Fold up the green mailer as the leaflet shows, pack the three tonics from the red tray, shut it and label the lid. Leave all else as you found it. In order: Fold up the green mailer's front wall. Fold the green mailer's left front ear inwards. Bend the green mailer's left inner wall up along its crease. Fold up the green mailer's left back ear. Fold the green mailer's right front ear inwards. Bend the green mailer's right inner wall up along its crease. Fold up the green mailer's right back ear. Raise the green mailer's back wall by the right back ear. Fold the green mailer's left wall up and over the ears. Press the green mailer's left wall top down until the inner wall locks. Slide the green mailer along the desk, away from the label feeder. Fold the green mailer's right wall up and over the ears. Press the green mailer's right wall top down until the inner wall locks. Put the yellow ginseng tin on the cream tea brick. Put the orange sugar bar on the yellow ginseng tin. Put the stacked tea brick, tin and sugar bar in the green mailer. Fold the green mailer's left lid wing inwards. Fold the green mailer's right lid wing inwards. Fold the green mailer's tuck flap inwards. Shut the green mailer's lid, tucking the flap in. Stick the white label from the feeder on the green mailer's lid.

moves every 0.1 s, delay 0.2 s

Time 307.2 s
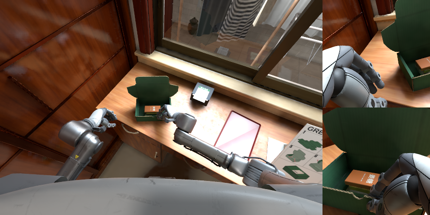C559 R498695353441581503499496600000t517542633i524555635m508555635r489556631e589642264 L440671331533594513516508402016t516466634i525433635m507433636r489433631e400638217 E502558

R503505499t504540477
R502509499t504540477
R502511499t504540477
R502510499499501499500t506541476
Rt506541476
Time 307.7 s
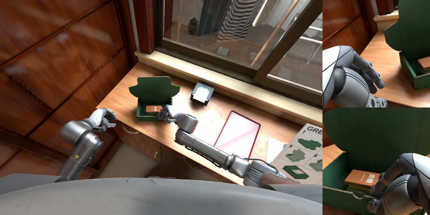C559 R499696354441580504499495600000t517543633i524555635m508555635r489555631e589643264 L440671332533594513516508402016t516466634i525433635m507433636r489433631e400638218 E502558

Rt506541476
Rt506541476
Rt506541476
Rt506541476
Rt506541476 Le487494504
Rt506541476 Le471486509
Rt506541476 Le461479514
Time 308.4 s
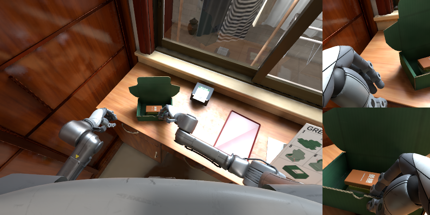C559 R499696354441580504500495600000t517543633i524555635m508555635r489556631e589643264 L440671332533594513516508402016t516466634i525433635m507433636r489433631e399637219 E502558

Rt506541476 Le460477517
Rt506541476 L501499501e462476519
Rt506541476 Le465475521
Rt506541476 L501499504499501499500t500497500i500502500m500503500r500502500e467474526
Rt506541476 L502500523495505496500t501494500i500505500m500506500r500505500e470475546
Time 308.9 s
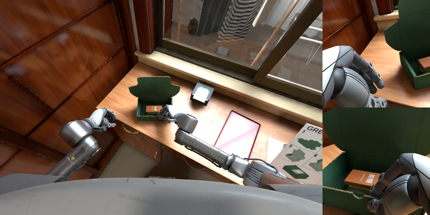C559 R499696354441581504500495600000t517543633i524555635m508555635r489555631e589643264 L440671332533594513516508402016t516466634i525433635m507433636r489433631e380626227 E502558

Rt506541476 L504499544491509492500i500505500r500505500e474474567
Rt506540476 L504497556489510491500t501495500i500506500m500506499r500505500e480470578
R502510499t506541476 L504496558488510490500t501495500i500506500m500506499r500505500
Rt506541476 L505495558488511490500i500506500m500506500r500505500
Rt506541476r500495498 L505495558489511491500t501495500i500505500r500505500
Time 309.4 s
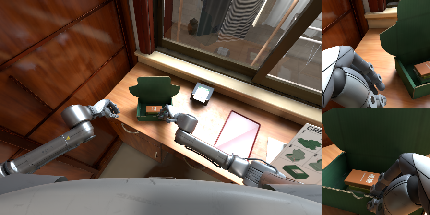C559 R499696354441581504500495600000t517543633i524555635m508555635r489556631e589643264 L442671349543590497505494400003t517459635i525439636m507440635r489438631e368612259 E502558

Rt506541476 L505495558490509492500t501494498i499504498m499501499r500504500
Rt506541476 L506495557492507493500t502480492i497512495m499506497
Rt506541476 L507496556496504495500t504471486i496517492m499509495
Rt506541476 L509497553t503473487
Rt506541476 L515502543t503483493i498512495m500504498
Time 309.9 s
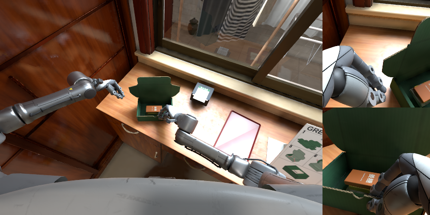C559 R499696353441581504500495600000t517543633i524555635m508555635r489556631e589643263 L444670377554580474487477403000t518453634i524444635m506446634r489445632e375599293 E502558

Rt506541476 L522507533t501493497i500508497m500501500
Rt506541476 L526512518t500501500i501503499m500498501
Rt506541476 L525512504
Rt506541476 L513507489503499501500t500500499
Rt506541476 L500502478505497501500
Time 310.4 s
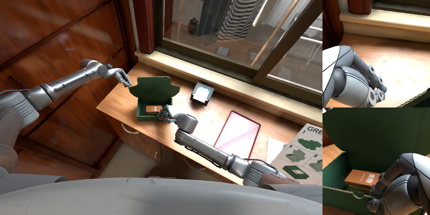C559 R499696353441580504500495600000t517543633i524555635m508555635r489556631e589643263 L454674394555579473486477404000t518454634i526444636m506447635r489445632e389603305 E502558

Rt506541476 L493501471509493499500
Rt506541476 L495502469513491497500
Rt506541476 L500505468515490496500
Rt506541476 L506506468516489495500
Rt506541476 L512507470516488493500t502492497i498506498m500502499
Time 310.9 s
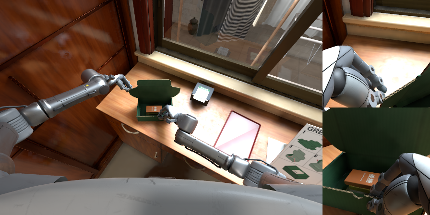C559 R499696353441581504500495600000t517543633i524555635m508555635r489556631e589643263 L453674383557582491496492400000t518454633i526444636m506447635r489445632e381613285 E502558

Rt506541476 L517506474516487493500t505476489i496515493m500507496
Rt506541476 L522504480516487495500t508463478i494523488m499511494
Rt506541476 L526502487516486498500t506470483i495520490m499509495
Rt506541476 L529498496514487503500t504481489i495515493m500504498r500502500
Rt506541476 L529496504512488508500t502491494i498513495m501496502r500499500
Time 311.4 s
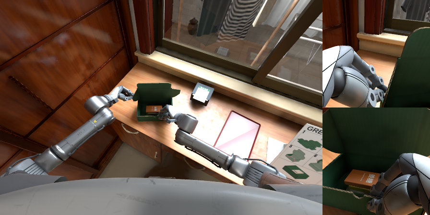C559 R499696354441581504500495600000t517543633i524555635m508555635r489556631e590643264 L461676373561574529520522404000t519446630i525441636m505455630r489445631e403641253 E502558

Rt506540476r500494497 L527494513510490510500t500500498i501509497m501494504e571518492
Rt506541476 L523495517508491510500t499508501i500502500m501493504r500499500e562510502
Rt506540476 L519496521507492509500
Rt506541476 L516499523506493508500t499506501
Rt506540476 L513501522503496507500
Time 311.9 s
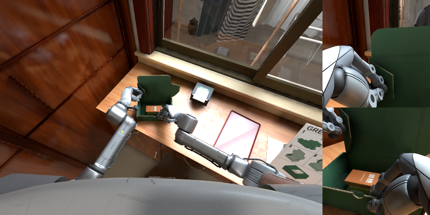C559 R499696354441580504500495600000t517543633i524555635m508555635r488556631e589643264 L471674379544575549530539413000t519451630i527443636m506452632r489445631e437650249 E502558

Rt506540476 L508502520501498505500e518497519
Rt506540476 L503501513500499503500m500495503e505498513
Rt506540477 L499499503499500500500e493500505
Rt506541477 L491496482494505493500
Rt506540477 L482494463488511486500
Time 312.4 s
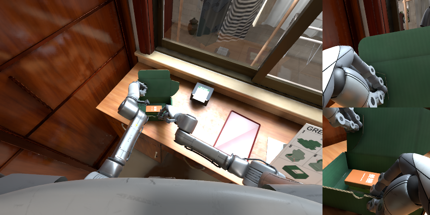C559 R499696354441580504500495600000t517543633i524555635m508555635r488556631e589643264 L475674387535577553530545416000t518455631i526445636m506448634r489445632e445649255 E502558

Rt506541477 L472493455484516483500
Rt506540477 L468492460483517484500t501493498i499503499m500502499
Rt506540477 L478495475488512490500t505477490i497513494m500507496
Rt506540477 L492498489t508464479i495522488m500511493
Rt506541477 Lt498513503i500497502m500498501
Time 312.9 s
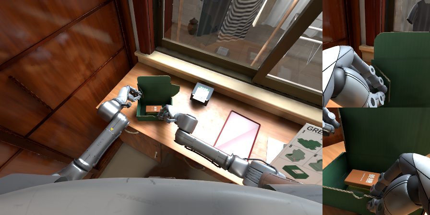C559 R499696354441581504500495600000t517543633i524555635m508555635r488556631e590643264 L465670370560575528519520404000t518454631i526444636m506447635r489445632e402641252 E502558

Rt506541477 Lt498513503
Rt506541477 Li502498501m498495502
Rt506541476 Lt498509502i501500500
Rt506541476 Lt499505501i500501500
Rt506541476
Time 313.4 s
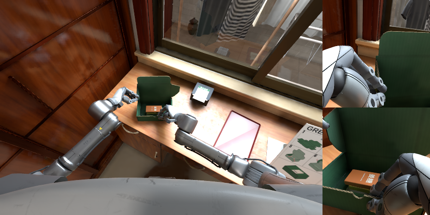C559 R499696354441580504500495600000t517543633i524555635m508555635r488556631e589643264 L465670368562574525517518403000t517461632i526442637m506446635r489445632e400640252 E502558

Rt503530486i497483492m498491496r500496498 L501500499499500500500i500490501m500492500r500492500
R502507498t501509497i499495498m499497499r500499500 L503499494498501501500t499504501i500488500m501488500r500491499
R501505498499501499500t500499500i500501500m500501500r500501500 L505499489497503502500t499506501i500487499m501486500r500486500
R501504498 L506499487496503502500t499508501i500484500m500488501r500487500
R501501497t500499500i500501500r500501500 L506499486496503502500i499489498m500492500
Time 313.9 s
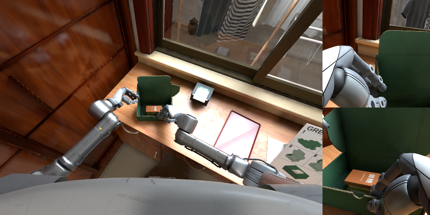C559 R499696353441581504500495600000t517542633i524556635m508556635r488556631e589643263 L465670366562575523516516403014t516466633i526435637m506436635r489438631e398639251 E502558

R501496497500501500500m500500499r500501500 L507499485496503502500m500496500
R502492497t500498499i500503499m500503499r500503500 L507499485496503502500i499500499
R506483498500501500500t499494500i500509500m500509500r500508500 L506499485496504502500i500503500
R512473498t500498501i501498500m498502501r500497500 L506499486496504502500t500499500i500504501
R516463496t500508499i500495499m498497500e529487506 L506499487496503502500
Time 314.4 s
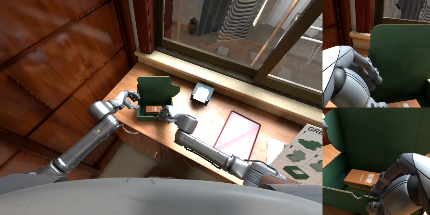C559 R500694352441581504501496600003t517539633i524559635m508559634r488559631e590643262 L468670358560579514510510401031t515473634i525423635m507427635r489426631e395637250 E502558

R521459496t503527490i498482494m498489497e535483510 L508502487496503502500i500500501m500501500r500501500
R527463503497498500500t500501500i500500499m500499500r501500500e539475520 L511512489t500501500i500501500m500501500
R532472514494495500500t499497502i501500501m500499501r500499500 L514523492498502501500t500495499i500504499m500502500
R536482526491493499500t499497503i500498501m501499502 L516532495t500499500i500502499m500501500
R540488534489492498500 L517535498t500496499i500503499e521511499
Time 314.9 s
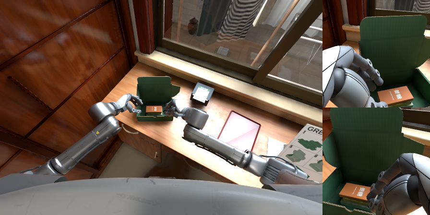C559 R510676353442581502501499600000t518545632i525557634m506557634r489557631e608632269 L472674352559581506505504400029t515472634i525426636m507427635r489427631e396638251 E502558

R543490537489492498500t501504500i500498500 L516535499t500501501i500499500e522511498
R542490537489492499500t502517494i498491497m499495498 L514531499t500501501e521510499
R539490539489493499500t504533484i496482492m499491495 L512526498
R532490542491494498500t504534482i495481490m499490494 L509520498t500499500i500501500m500502500r500502500
R515493548t503524489i497484493m500494497 L505512498t501495500i500503500m500505500r500505500
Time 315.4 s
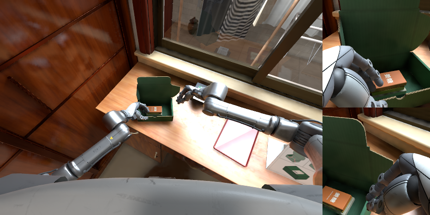C559 R530671369445580479487517598000t518546634i525555636m506554635r488555631e622603294 L480691351558581505504503400026t515470634i525428635m507428635r489427631e405643249 E502558

R499497550t503514494i498489495m500497499 L501504499
R485503543500500499500t501504498i497496498m499500500 Lt501495500i500503500m500505500r500505500
R478507532t499496500i496501500m499502500 Lt501496500i500504500m500505500r500505500
R474511516 Lt501496500m500505500r500505500
R475510504m500501501 Lt501496500i500504500m500505500r500505500
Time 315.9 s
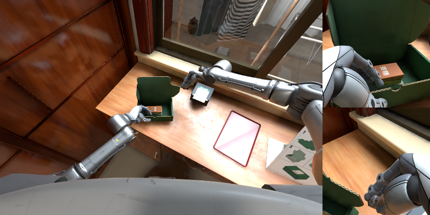C559 R532671391446579471483524596000t518548633i526556636m506553634r488555631e608595312 L482696351558581505504503400016t516465634i525432635m507434635r489433631e408644248 E502558

R485507498i499498500 Lt501496500i500504500m500505500r500505500
Lt501496500i500504500m500505500r500505500
Lt501496500i500504500m500505500r500505500
Rm501500500 Lt501496500i500504500m500504500r500505500
Lt500501500i500504501m500501500
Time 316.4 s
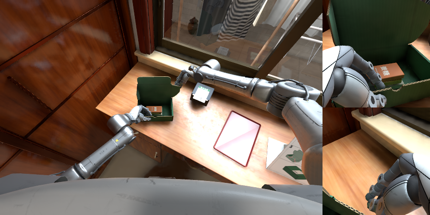C559 R525674394447580471483523596000t518545633i526556636m506554635r488555631e602598314 L482695351558581505504503400004t517460634i525438635m507442635r489441631e408644248 E502558

L500501499i500504500r500501500
L500506499i500505500
L500511499t502480493i498509496m499507497r500503499
L500508499t505464483i496516491m499511494r500505498
Ri500498499 Lt507455474i495521487m499514492r500507497
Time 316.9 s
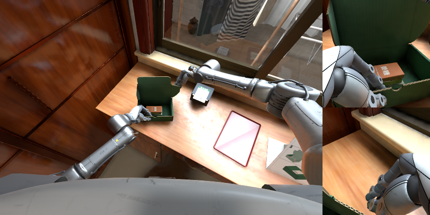C559 R525674394447580471483523596000t518545633i526556636m507554635r488555631e602598314 L482698351558581505504503400000t517459634i525444636m506444636r489444632e409644248 E502558

Rt500502500 Lt506456475r500507497
Lt506458476
Lt505458476r501508496
Lt505458476i496520489
Lt505458475
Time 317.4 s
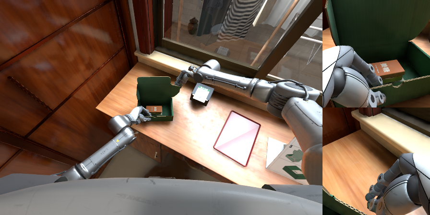C559 R525674395447580471483523596000t518546633i526556636m507554635r488555631e602598314 L482698351558581505504503400000t517457634i525444634m506444635r488444632e409644249 E502558

R500499500 Lt505458476r500507497
Ri499498499 Lt505458476
Lt505458476i497521489
R500500499 Lt505458476
Lt505458476r500508496
L500505499t505458476
R500499499 L500509499t505458476
L500511499t505458476i496520489
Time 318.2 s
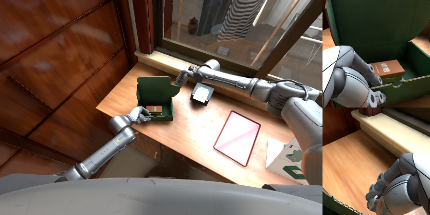C559 R525674395447580471483523596000t518546633i526556636m507554635r488555631e602598314 L482698351558581505504504400000t517457634i524444634m506444635r489444631e409644249 E502558

Lt506457475i496521489r500506497
Lt506457475
Lt506457475
Lt506457475
R503499494501500500500 Lt506457475
R507498483503500500500 Lt506457475
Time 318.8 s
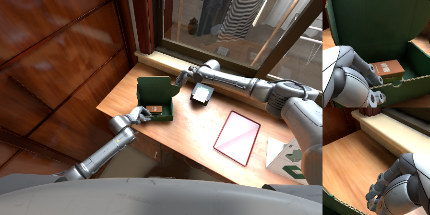C559 R525674395447580471483523596000t518546633i526556636m507554635r488555631e601598315 L482698352559581506504504400000t517457634i525444634m506444635r488444631e409644250 E502558

R509500474507503501500 Lt506457475
R507501470512507503500 Lt506457475
R502504468515510504500 Lt506457475
R497505469516511506500 Lt506457475
R492507470516512507500 Lt506458475
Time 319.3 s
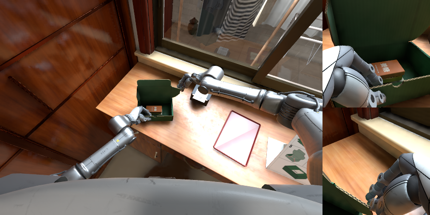C559 R528674385444582485489511599000t518546633i526556636m507554635r488555631e613610298 L482698352559581506504504400000t517457634i525444634m506444635r488444631e409644250 E502558

R486507472516512507500t503516493i497488495m499494497 Lt506458475
R481505477516513506500t507531483i495479490m499489494 Lt506458475
R476502484515513504500t507533480i494478488m499488493 Lt506458475
R473499493514513500500t505525486i495480491m499492496r500496500 Lt506458475
R471497501513512494500t505523488i497480491m498494497r501500500e424529467 Lt506458475
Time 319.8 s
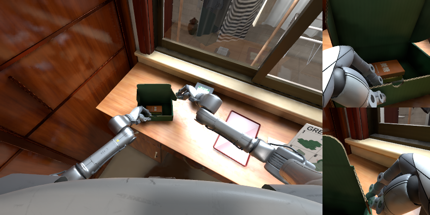C559 R522676374437575520511483598000t519551632i524557636m507552634r488555631e596640263 L482698352559581506504504400000t517457634i525444634m506444635r488444631e409644250 E502558

R472495509511511491500t505523488i497479491r500501500e429518483 Lt506458475
R474494515508509490500t505524487i496479490m500495497e440509496 Lt506458475
R478496519507508491500t505525487i494479490r500501500e452503506 Lt506458475
R482498522507507492500t503527485i497475488e461499512 Lt506458475
R485501522505504493500t505523487i498478490m499498498e475497518 Lt506458475
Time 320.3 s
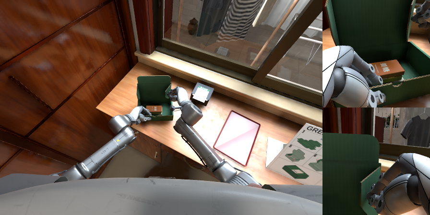C559 R510674379454576547525461588000t519552631i523559637m506548632r488555631e566649256 L482699353559581506504504400000t517456634i525444634m506444635r488444631e410644251 E502558

R490501522502502494500t503514492i498484493m499500500e492495525 Lt506458475
R495501516t501506496i499489496m499503501e502495521 Lt506458476
Rt500497500i500494499m500505503e503497511 Lt506458475
R506497490496497504500t499494501i499498500m501506503e526499501 Lt506458475
R515495470489491511500t499495501i499499500e557498493 Lt506458475
